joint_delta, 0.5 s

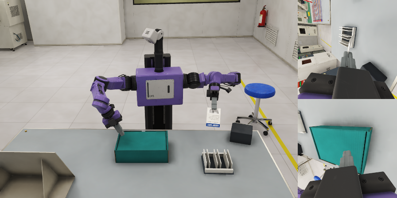R joints 115 34 61 51 -7 -103 39, 643 -247 958, 2 45 -89, 10 -89 -45, 0. L joints 145 90 59 133 -82 -73 -35, 501 290 1012, 78 -18 -60, -58 16 -80, 0. Torso joints 604. Base. Camera 1907 -123 1744, -91 2 -42, 4 100 -3

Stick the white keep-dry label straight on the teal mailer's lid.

R500500500500501500500500 L469135490490333544929499
